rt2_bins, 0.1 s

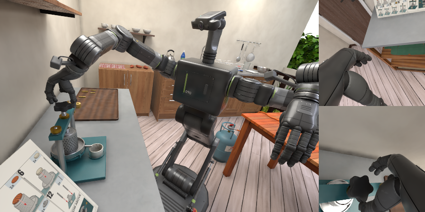R 611 -294 264, 0 0 -100, 39 -92 0, 70, tips 14 3 124, 24 88 126, 6 88 125, -10 40 65, -21 39 59. L 343 366 295, 0 0 -100, -100 1 0, 96, tips 15 12 123, 21 -106 124, 4 -106 125, -13 -107 122, -28 -104 102. Base. Camera 835 276 535, -76 -50 -42, -59 80 13

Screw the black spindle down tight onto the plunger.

0 138 130 128 127 127 128 75 128 128 128 128 128 128 128 128 128 128 128 128 128 128 128 128 128 128 128 128 128 0 128 128 128 128 128 128 128 128 128 128 128 128 128 128 128 128 128 128
